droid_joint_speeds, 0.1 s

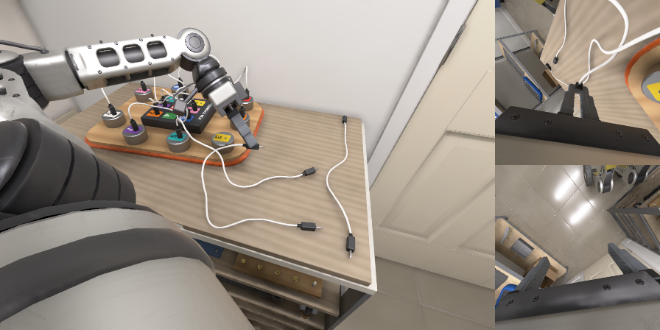R joints -6 116 28 105 -60 101 -154, 343 -381 292, 0 0 -100, 0 100 0, 110. L joints 113 97 -114 107 126 -74 -19, 356 351 127, 16 -64 -75, 45 72 -53, 12. Torso joints 347. Base. Head 49 44. Camera 94 62 424, 48 55 -69, 75 -66 0

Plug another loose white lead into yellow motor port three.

[0.00, 0.00, 0.00, 0.00, 0.00, 0.00, 0.00, 0.00, -0.01, -0.02, 0.27, -0.30, 0.29, -0.46, 1.26, 1.00, 0.000, 0.000, 0.000, 0.00, 0.00, 0.00]
